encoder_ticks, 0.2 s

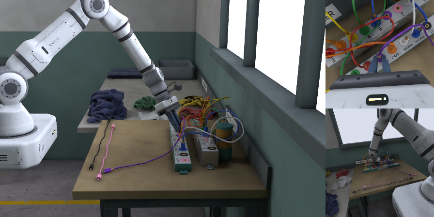R joints -27 45 101 -59 30 109, 646 194 922, 44 -26 -86, -51 -86 0, 12. Torso joints 569. Camera 532 -1305 1420, 3 96 -27, 100 -3 0
1736,2555,3197,1376,2395,3287,12,569

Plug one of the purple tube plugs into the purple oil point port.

1736,2559,3195,1370,2393,3294,0,569
